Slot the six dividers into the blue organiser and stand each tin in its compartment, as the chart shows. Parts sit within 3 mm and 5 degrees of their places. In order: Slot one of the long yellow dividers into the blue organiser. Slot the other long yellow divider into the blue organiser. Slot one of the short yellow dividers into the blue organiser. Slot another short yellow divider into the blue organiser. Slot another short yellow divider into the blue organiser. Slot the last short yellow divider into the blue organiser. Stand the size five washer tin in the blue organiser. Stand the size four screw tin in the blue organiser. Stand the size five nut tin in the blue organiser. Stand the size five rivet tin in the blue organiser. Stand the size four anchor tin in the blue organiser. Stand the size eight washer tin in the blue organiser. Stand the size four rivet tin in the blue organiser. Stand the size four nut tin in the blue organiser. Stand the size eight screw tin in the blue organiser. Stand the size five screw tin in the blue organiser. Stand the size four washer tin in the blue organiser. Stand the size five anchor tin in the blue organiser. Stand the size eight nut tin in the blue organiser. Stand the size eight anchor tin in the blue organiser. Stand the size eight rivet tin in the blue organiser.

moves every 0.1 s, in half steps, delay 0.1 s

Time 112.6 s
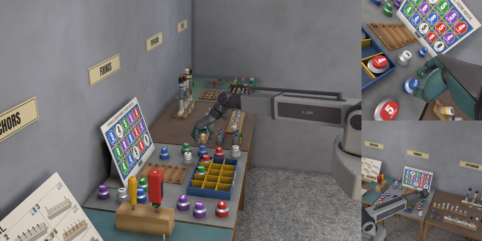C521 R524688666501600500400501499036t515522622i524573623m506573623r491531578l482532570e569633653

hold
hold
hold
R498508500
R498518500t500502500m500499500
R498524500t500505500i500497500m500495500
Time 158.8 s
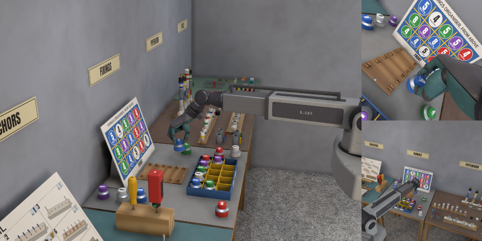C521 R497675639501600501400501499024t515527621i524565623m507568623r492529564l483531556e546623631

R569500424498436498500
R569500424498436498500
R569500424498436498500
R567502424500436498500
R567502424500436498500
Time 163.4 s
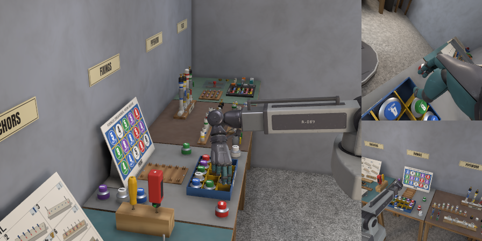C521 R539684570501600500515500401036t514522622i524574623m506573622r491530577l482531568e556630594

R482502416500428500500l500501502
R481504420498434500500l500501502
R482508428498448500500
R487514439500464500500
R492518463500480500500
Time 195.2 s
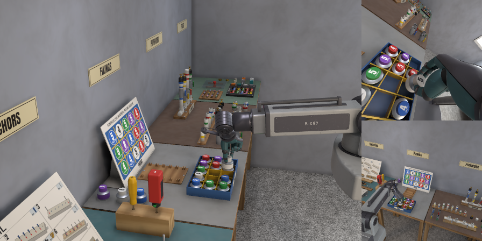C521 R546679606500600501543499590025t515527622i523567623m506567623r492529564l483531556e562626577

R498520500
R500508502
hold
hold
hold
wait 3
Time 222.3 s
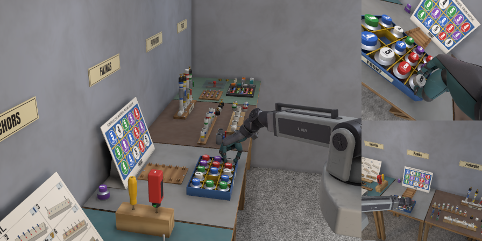C521 R552694631498600498401499517028t515525622i524569623m506569623r492528564l483531556e592638609

R496474501t500498500i500501500m500501500
R491464498t500497500i500504500m500503500r499500503l500500502
R480464492i499504500r499501506l499500508
R453472480t500499500l499500507
R425482467i500501499r499503506l500501509
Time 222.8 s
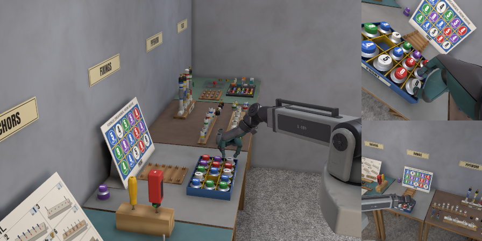C521 R550686631498600499401499517035t515522622i524573623m506572623r492529568l483531559e590632608

R409492458r500502505l500501505
R402498456i500499500r500501503l500502504
R402500456500502500500r500500502l500501502
R403500458r500500502l500501502
R403500458500502500500r500500502
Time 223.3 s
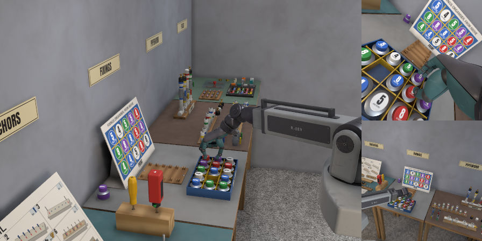C521 R528684619499600499401500517036t515522622i524573623m506573623r492531575l482532567e571630600

R403502458r500500502l500500502
R402502456500502502500l500500503
R402500456500502502500
R405500457500502500500
R405502457500502500500
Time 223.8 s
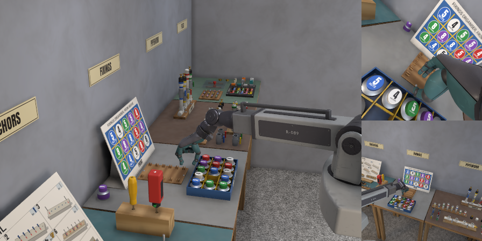C521 R502684607500600499402500519036t515522622i524573623m506573623r491531578l482532570e549630590

R403500458
R403500458500502502500
R405500457
R405500457500502500500
R403500458500504500500
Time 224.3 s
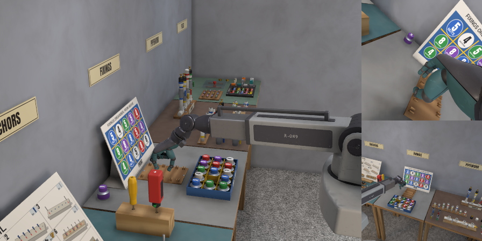C521 R478684596500600500402500521036t515522622i524573623m506573623r491531579l482532571e526631581

R403500458
R405500457
R405500457500502502500
R403500460
R402500462500502500500
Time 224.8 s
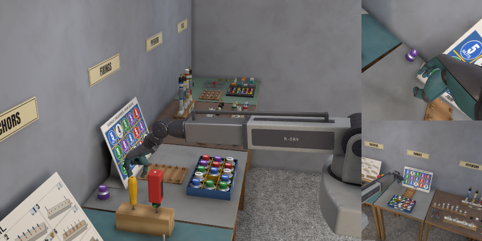C521 R450684582500600500403500523036t515522622i524573623m506573623r491531579l482532571e501631571

R401500470
R406502482
R418508497
R435514510
R461520510
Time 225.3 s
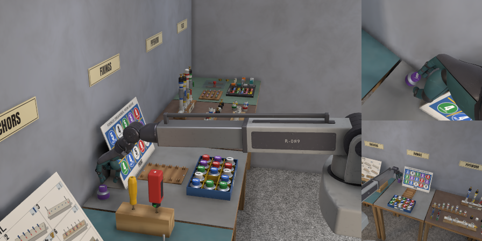C521 R424685575501600500403501524036t515522622i524573623m506573623r491531579l482532571e476632566

R485522505
R498514502
hold
hold
hold
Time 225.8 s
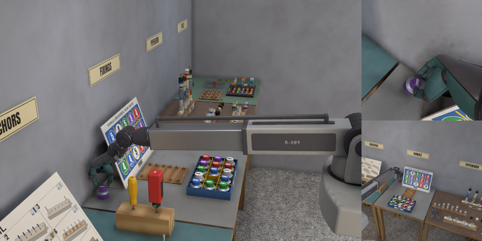C521 R419689576501600500403500524036t515522622i524573623m506573623r491531579l482532571e471635567

R500500500
hold
hold
R502498502
hold
R500500502
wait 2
R498508502
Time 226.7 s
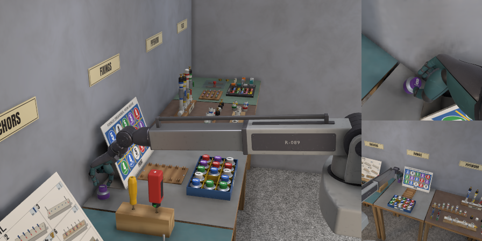C521 R419689576500600500403500524036t515522622i524573623m506573623r491531579l482532571e471636567

R497518505t500501500i500496500m500499500
R499524504t500504500i500493500m500495500
R500524502i500493499
R500518500t500504500m500495500
R500510500t500500501i500498500m500501500
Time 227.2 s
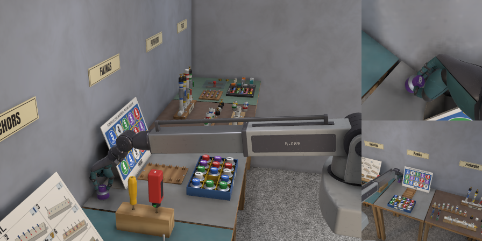C521 R419694577500600500403500524028t515524622i524567623m506568623r491531579l482532571e471639567

R500504502t501506499i500496500m500498499r500500498l501500499
Rt501512497i499493499m500495498r500499496l501499496
Rt502515495i499492498m500494498l502499496
Rr500499496l502499496
Rt502515495i499490498m500493498r500499496l502500496
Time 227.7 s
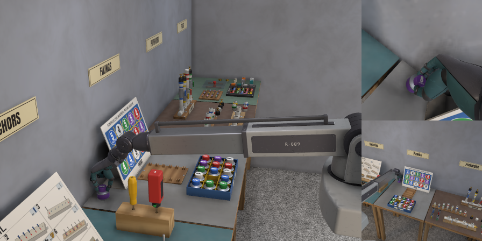C521 R419695577500600500403500524025t515526622i524566623m506567622r492530575l483531567e471641567

R500496500t501514496r500499496l501499496
R500488500t501509498i499492499m500495499r500499496l501499496
R500474502t501510498r500499496l500499496
R500454502r500499496
R500432502m499496499r500499496l500500498
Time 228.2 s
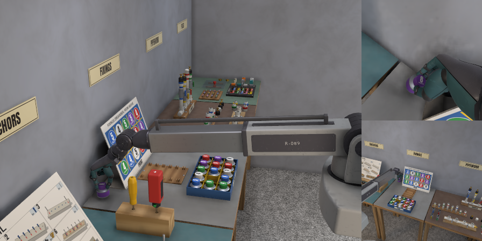C521 R419691577500600500403500524025t515525622i524565623m507567622r492529570l484530560e471638567

R508424498r500499496
R522436495t502513496m500495498r500500496l500501499
R543458493t502514496i498492498l500501499
R571480495t502516495i498491498m500494498
R591492503r500501497
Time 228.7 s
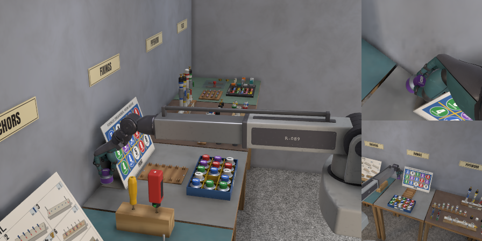C521 R426676576500600501403500524025t515526622i524565623m507566622r492528566l483531557e476624566

R600498517
R601500529500502498500
R597500534
R592500535
R581500532
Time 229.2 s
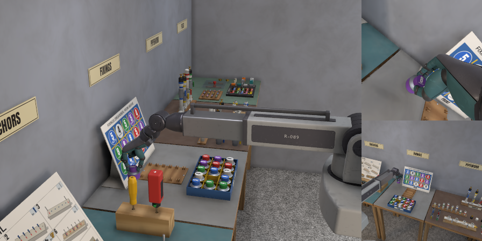C521 R452675582500600500403500525025t515526622i524565623m506567623r492529564l483531557e501623569

R562500523
R541500518
R521500510
R507500505
hold
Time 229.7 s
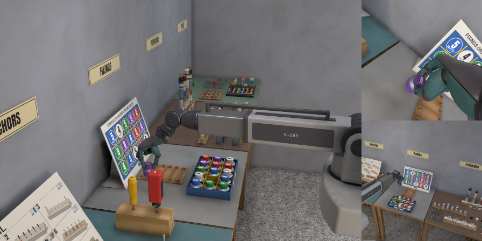C521 R465675587501600500403500525025t515526622i524565623m506567623r492529564l483531557e515623573

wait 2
B499500499
B491504494
B477511484
B466517476
B462519474
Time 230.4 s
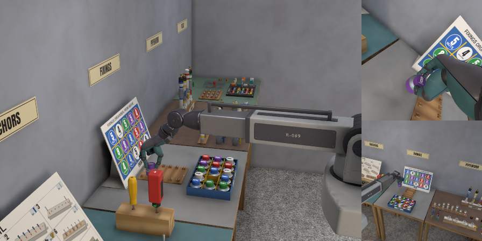C521 R469676588501600500404501527025t515526622i524565623m506567623r492529564l483531557e520623573

B467516478
B480509486
R497504505500500500500
hold
hold
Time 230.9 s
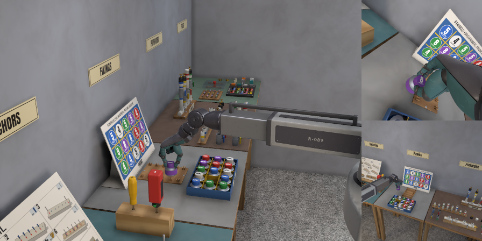C521 R486675588501600501406500533025t515526622i524565623m506567623r492529564l483531557e535623571

R502498500
hold
hold
hold
R511500504
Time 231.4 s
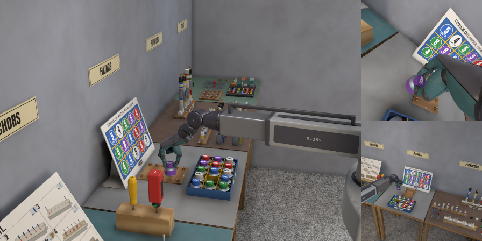C521 R486675588501600501406500533025t515526622i524565623m506567623r492529564l483531557e535623571

R528500504
R553500507
R572500511
R587500514
R593500515
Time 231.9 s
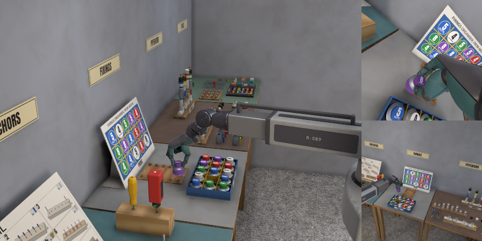C521 R496675590500600501406500533025t515526622i524565623m506567623r492529564l483531557e545623571

R593500515500506498500
R591502513500510498500
R585506512500514498500
R572512511500516498500
R549522508500512498500
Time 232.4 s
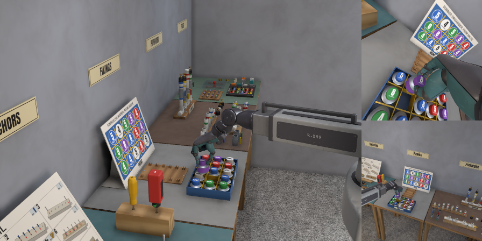C521 R521676594500600500408500539025t515526622i524565623m506567623r492529564l483531557e567624571

R528530506500506500500
R511530504
R502524502
R498512500
hold
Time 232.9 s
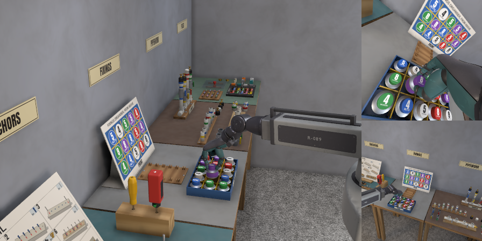C521 R529682595500600500410500544025t515526622i524565623m506567623r492529564l483531557e574629570

hold
R500504500502494502500
R500506498505490505500
R500506500503492503500
R500506500
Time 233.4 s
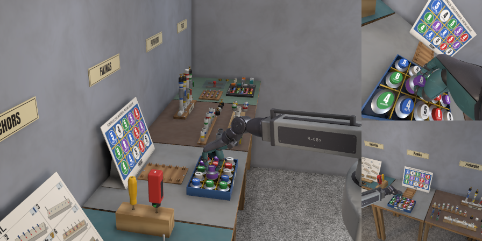C521 R528684595499600502409498541025t515526622i524565623m506567623r492529564l483531557e575630570

R498512500
R498516500
R498522502
R500528502
R500530500
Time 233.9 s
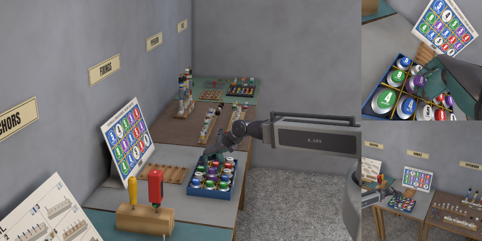C521 R528687595498600502408497540025t515526622i524565623m506567623r492529564l483531557e575633570

R498526500
R498520500
R498512502
R500506502
hold
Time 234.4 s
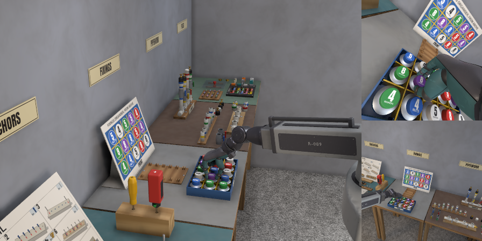C521 R528693595498600502408497540025t515526622i524565623m506567623r492529564l483531557e575638571

hold
R498502500500500500500t502511497i499493499m500495499
R498500500t501504499i500498499m500498499r500500499
Rt500499500i500501500m500501500r500500499l500500499
Rr499500500l499500500
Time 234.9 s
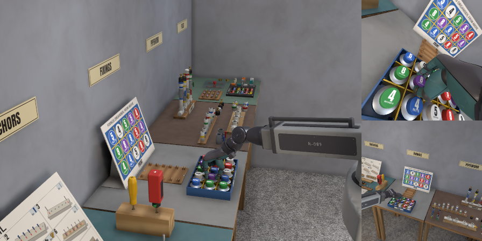C521 R528693595498600502408497540026t516525622i524566623m506567623r492529564l483531556e575638570

Ri500501500m500501500r499500500l500500501
R500500500t500499500i500501500m500501500r500500501l501500501
R500490500t500497500i500503500m500503500r501500500l501500500
R498476502t500499500i500501500m500501500
R498456502t500497500i500505500m500504500r500500503l500500502
R498438502t500494500i500509499m500507500l500500508
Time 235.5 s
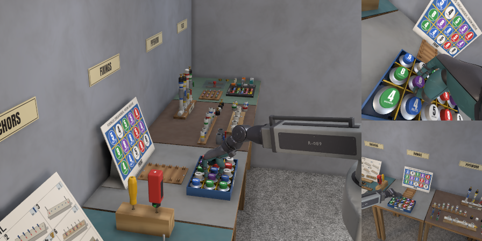C521 R528691595498600502408497540032t515523622i524569623m506570623r493529565l483531556e575636570

R494424501498500498500t500491500i499511499m500509500r499501509l500500506
R490418502497500497500t500494500l500501509
R486424503497500497500t500498500i500503500r499502506
R482440502497500497500r500501503
R480464502r500501503l500501502
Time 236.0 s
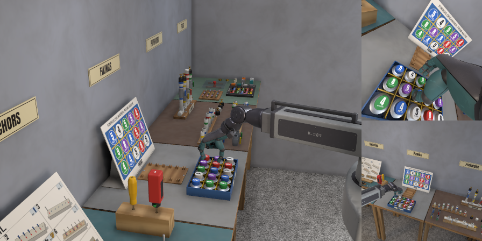C521 R527671595500600501408499540050t515515622i524580623m506579623r492530575l483531567e573620571

R482484502l500501502
R488496503l500501503
hold
hold
Rl500500501
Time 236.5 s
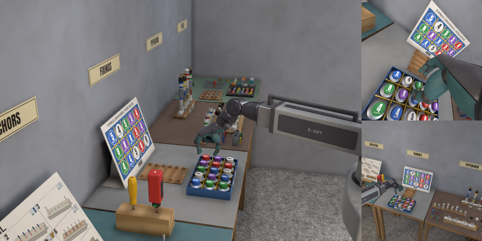C521 R523666595501600500408501540049t515515622i524580623m506580623r492531578l482532570e570616572

hold
hold
hold
hold
hold
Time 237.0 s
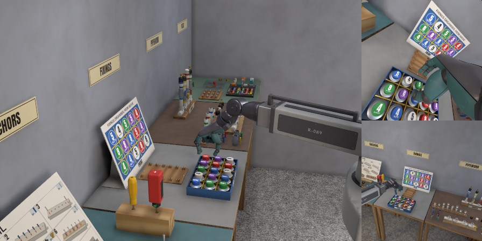C521 R524666595501600500408501540049t515515622i524580623m506580623r492531579l482532570e570616572

hold
hold
hold
hold
hold
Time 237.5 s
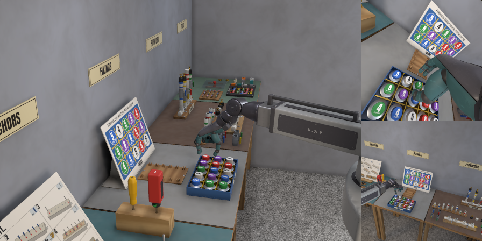C521 R524666595501600500408501540049t515515622i524580623m506580623r492531579l482532570e570616572

done
